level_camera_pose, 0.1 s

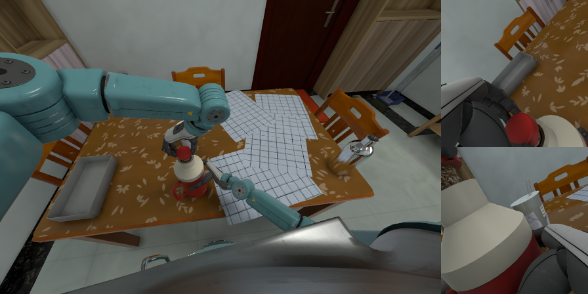R -118 557 285, -93 33 -12, -13 0 99, 96, tips 15 -10 123, 21 110 121, 4 109 125. L -121 393 288, 0 100 0, 100 0 -1, 40, tips 15 -20 124, 22 -75 125, 4 -75 125. Base. Head -13 52. Camera 678, 0 79 61, 100 0 0
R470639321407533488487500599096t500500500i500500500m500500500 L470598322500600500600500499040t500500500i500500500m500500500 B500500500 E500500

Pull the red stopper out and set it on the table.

R470639321407533488487500599089t497533501i499466505m500471501 L470597322500600499600500499025t504460485i498528492m501515496
